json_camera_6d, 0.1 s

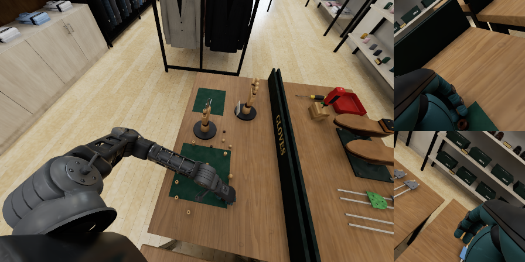R 484 455 175, 0 55 84, 100 6 -3, 56, tips 15 11 124, 24 82 125, 6 82 125, -10 41 66. L 128 328 701, 1 57 82, -94 -28 21, 22, tips 16 -28 124, 24 -65 125, 6 -65 126, -10 -40 66. Base. Head 53 56. Camera 1521, 0 -56 -83
{"right": {"position": [0.484, 0.455, 0.175], "rotation": [0.064, -0.834, 0.548, 0.998, 0.056, -0.032], "gripper": 0.056, "thumb": [0.015, 0.011, 0.124], "index": [0.024, 0.082, 0.125], "middle": [0.006, 0.082, 0.125], "ring": [-0.010, 0.041, 0.066]}, "left": {"position": [0.128, 0.328, 0.701], "rotation": [-0.348, 0.775, -0.527, -0.937, -0.280, 0.207], "gripper": 0.022, "thumb": [0.016, -0.028, 0.124], "index": [0.024, -0.065, 0.125], "middle": [0.006, -0.065, 0.126], "ring": [-0.010, -0.040, 0.066]}, "base": [0.000, 0.000, 0.000], "head": [0.926, 0.979]}

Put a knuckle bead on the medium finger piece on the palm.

{"right": {"position": [0.484, 0.455, 0.175], "rotation": [0.064, -0.834, 0.548, 0.998, 0.056, -0.032], "gripper": 0.056, "thumb": [0.015, 0.011, 0.124], "index": [0.024, 0.082, 0.126], "middle": [0.006, 0.082, 0.125], "ring": [-0.010, 0.041, 0.066]}, "left": {"position": [0.127, 0.328, 0.702], "rotation": [-0.348, 0.776, -0.527, -0.938, -0.279, 0.208], "gripper": 0.013, "thumb": [0.015, -0.033, 0.124], "index": [0.024, -0.061, 0.125], "middle": [0.006, -0.059, 0.125], "ring": [-0.010, -0.040, 0.066]}, "base": [0.000, 0.000, 0.000], "head": [0.926, 0.979]}
